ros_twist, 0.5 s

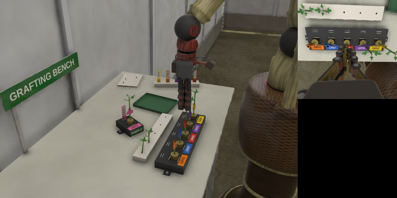R 255 451 165, -1 -2 -100, 36 -93 1, 1. Base. Camera -208 1210 669, 56 -68 -48, -77 -63 -1

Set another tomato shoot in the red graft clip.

twist: {linear: {x: 0.001, y: -0.002, z: -0.006}, angular: {x: 0.00, y: 0.00, z: -0.10}}
gripper: {position: 0.016}
cmd_vel: {linear: {x: 0.000, y: 0.000}, angular: {z: 0.000}}
